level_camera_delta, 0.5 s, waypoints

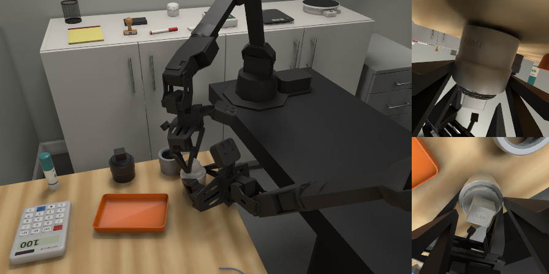R -34 494 615, 12 99 -12, 20 9 97, 56. L -28 526 609, -66 25 71, -73 0 -68, 58. Camera 573, 0 57 82, 100 0 0

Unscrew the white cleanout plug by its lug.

R499500499514618486500 L500500500500500500496
